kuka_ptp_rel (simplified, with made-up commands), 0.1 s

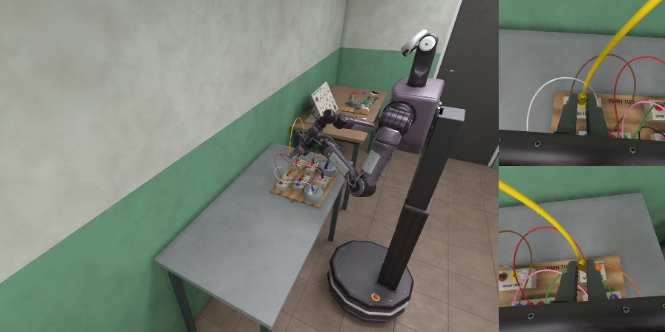R joints 14 14 -32 106 7 -75 26, 581 -90 276, 65 2 -76, 5 -100 1, 11. L joints 7 19 -31 110 17 -70 21, 563 137 254, 68 3 -73, 3 -100 -1, 11. Torso joints 910. Base. Camera -34 1364 1095, 49 -67 -56, -82 -57 -4

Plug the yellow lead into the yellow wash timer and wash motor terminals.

R: PTP_REL {A1 1.36, A2 -0.93, A3 -0.59, A4 -1.48, A5 0.01, A6 -0.59, A7 0.10}
R: GRIP(0.0)
L: PTP_REL {A1 0.60, A2 -1.88, A3 0.33, A4 -4.40, A5 -0.70, A6 1.97, A7 0.32}
L: GRIP(0.0)
